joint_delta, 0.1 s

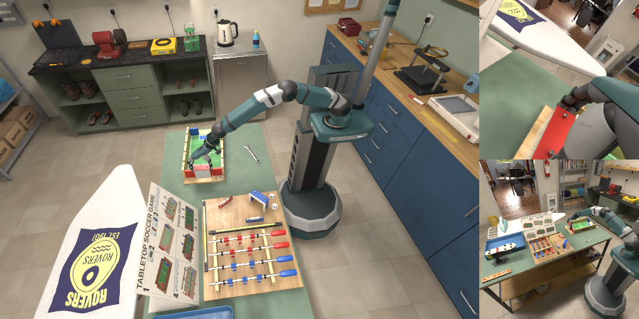R joints 81 58 62 22 16, 200 -744 106, 17 -1 -99, -7 -100 0, 81, tips 15 -1 124, 21 95 125, 4 95 125. Torso joints 680. Base. Camera 1039 -604 1053, -67 5 -74, 12 99 -4

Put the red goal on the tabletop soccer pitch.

R501504502495501485t502520500i499487501m500493500
